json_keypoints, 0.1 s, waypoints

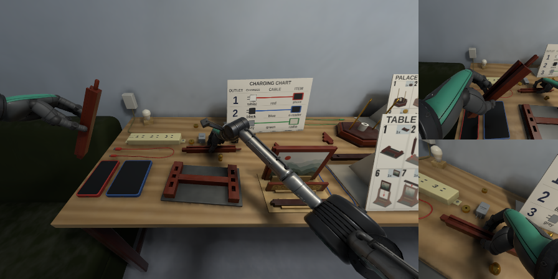R 661 -7 822, 0 33 -94, 100 3 1, 19, tips 16 28 124, 24 62 126, 7 62 125, -10 40 62, -21 40 56. L 508 344 1050, 17 -62 -76, -97 -26 -1, 19, tips 13 -29 124, 24 -62 126, 6 -63 125, -10 -43 56, -22 -41 51. Base. Head 0 30. Camera 161 0 1275, 78 0 -63, 0 -100 0
{"right": {"points": [661.4, -47.1, 935.5, 641.5, -8.0, 822.2, 680.3, -6.6, 822.5], "thumb": [15.5, 28.0, 124.2], "index": [23.9, 61.8, 125.6], "middle": [6.6, 61.9, 125.2], "ring": [-9.8, 40.2, 62.2], "little": [-20.9, 39.6, 56.1]}, "left": {"points": [487.1, 419.0, 1142.0, 488.8, 339.4, 1050.1, 526.4, 349.3, 1050.4], "thumb": [13.3, -28.5, 124.4], "index": [24.3, -61.8, 125.7], "middle": [6.1, -63.0, 125.0], "ring": [-10.4, -43.1, 56.1], "little": [-22.0, -41.5, 51.0]}, "base": [0.0, 0.0, 0.000], "head": [0.000, 0.524]}

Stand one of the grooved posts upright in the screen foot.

{"right": {"points": [660.7, -47.0, 940.4, 647.7, -7.6, 827.1, 672.6, -6.7, 827.3], "thumb": [17.3, 47.2, 118.4], "index": [21.9, 50.9, 122.4], "middle": [6.0, 53.7, 122.0], "ring": [-9.8, 40.3, 60.9], "little": [-20.2, 39.6, 54.9]}, "left": {"points": [486.9, 419.0, 1142.4, 495.6, 341.3, 1050.5, 519.2, 347.5, 1050.7], "thumb": [17.0, -49.6, 117.4], "index": [21.6, -50.7, 122.3], "middle": [6.0, -54.3, 121.3], "ring": [-9.8, -41.9, 56.1], "little": [-21.6, -41.4, 50.9]}, "base": [-0.2, 0.1, 0.000], "head": [-0.006, 0.524]}
